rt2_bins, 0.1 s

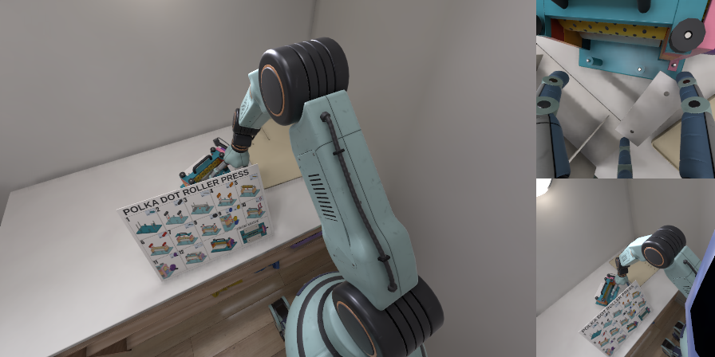R 530 95 82, 3 31 -95, 11 -95 -30, 142, tips 0 -89 142, 74 41 147, -70 38 149. Base. Head -26 54. Camera 37 178 732, 52 -25 -81, -44 -90 0

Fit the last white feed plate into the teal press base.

0 130 128 142 126 127 134 7 128 128 128 128 128 128 128 128 128 128 128 128 128 128
